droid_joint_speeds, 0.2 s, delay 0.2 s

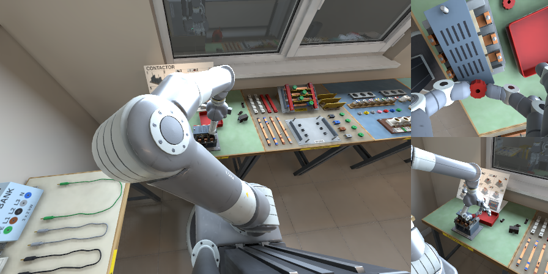R joints -86 37 -94 123 20 78 -30, 458 75 132, 1 1 -100, 94 -35 1, 18, tips 0 -24 158, 30 94 176, 0 17 159, -30 95 176. Torso joints 644. Base. Head -3 56. Camera 11 153 702, 56 -3 -83, -6 -100 0

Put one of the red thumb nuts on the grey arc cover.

[0.10, 0.63, -0.25, 0.00, 0.19, 0.60, 1.42, 0.98, 0.000, 0.000, 0.000, 0.000, 0.000, 0.000, 0.000, 0.008, 0.001, 0.000, 0.000, 0.000, 0.000, 0.000, 0.000, 0.00, 0.00, 0.00]
